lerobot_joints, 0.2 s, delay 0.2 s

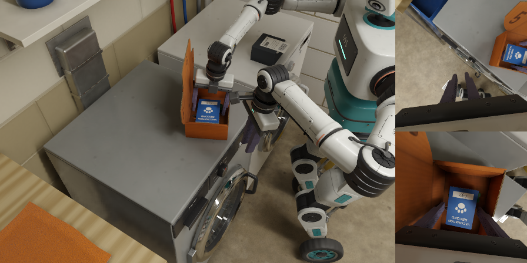R joints 95 2 -106 63 -85 75 -28, 558 9 40, 12 0 -99, -99 3 -12, 100. L joints 109 61 -97 117 -84 90 -104, 427 269 160, 14 0 -99, 34 -94 5, 23. Torso joints 363. Base. Camera 513 921 962, 6 -65 -75, -100 -8 -1
{"right_j1.pos": 94.7, "right_j2.pos": 1.9, "right_j3.pos": -106.4, "right_j4.pos": 63.1, "right_j5.pos": -84.5, "right_j6.pos": 74.6, "right_j7.pos": -27.8, "right_grip.pos": 78, "left_j1.pos": 108.8, "left_j2.pos": 61.5, "left_j3.pos": -96.7, "left_j4.pos": 117.3, "left_j5.pos": -84.2, "left_j6.pos": 90.3, "left_j7.pos": -104.2, "left_grip.pos": 18, "t1.pos": 362.6, "forward.pos": 0.0, "left.pos": 0.0, "turn_left.pos": 0.0}

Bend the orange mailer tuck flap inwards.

{"right_j1.pos": 96.6, "right_j2.pos": 2.3, "right_j3.pos": -105.4, "right_j4.pos": 63.7, "right_j5.pos": -83.5, "right_j6.pos": 76.4, "right_j7.pos": -27.8, "right_grip.pos": 78, "left_j1.pos": 108.8, "left_j2.pos": 61.5, "left_j3.pos": -96.7, "left_j4.pos": 117.4, "left_j5.pos": -84.2, "left_j6.pos": 90.3, "left_j7.pos": -104.1, "left_grip.pos": 18, "t1.pos": 362.7, "forward.pos": 0.0, "left.pos": 0.0, "turn_left.pos": 0.0}
